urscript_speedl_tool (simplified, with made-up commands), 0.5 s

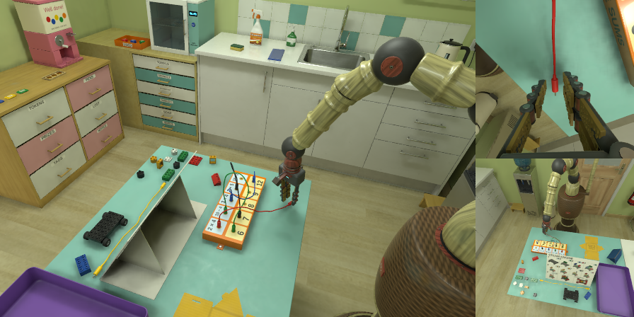R 264 842 866, 14 98 12, -68 1 74, 29. Base. Camera 887, 4 60 80, 100 -6 0

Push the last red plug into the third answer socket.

speedl(in_tool([0.008, -0.002, 0.041, 0.00, 0.00, 0.00]), a=5)
rq_move(208)
set_base([0.000, 0.000, 0.000])
